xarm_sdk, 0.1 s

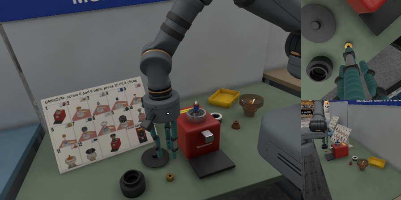R 314 342 125, 0 -2 -100, -1 -100 2, 37. Base. Camera -139 465 542, 88 -18 -44, -25 -96 -12
arm.set_servo_cartesian([314.0, 341.9, 125.3, 179.0, -0.3, -0.8])
arm.set_gripper_position(243)
base.move(0.0, 0.0, 0.0)

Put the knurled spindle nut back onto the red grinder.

arm.set_servo_cartesian([314.0, 342.9, 77.3, 179.8, -0.3, -0.7])
base.move(0.0, -0.1, 0.0)
